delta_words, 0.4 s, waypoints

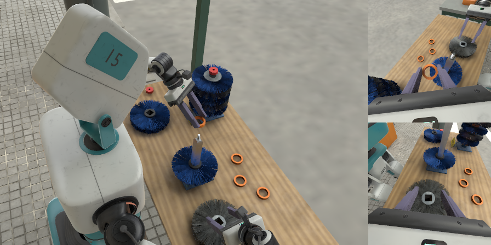R 178 977 451, -32 71 63, 89 0 46, 75. L 105 844 776, 57 77 -30, -47 0 -89, 50. Base. Camera 1078, 4 74 67, 100 -6 0

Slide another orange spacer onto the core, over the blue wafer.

R right 0 L left 4 up 63 near 67 cw 8 close 10
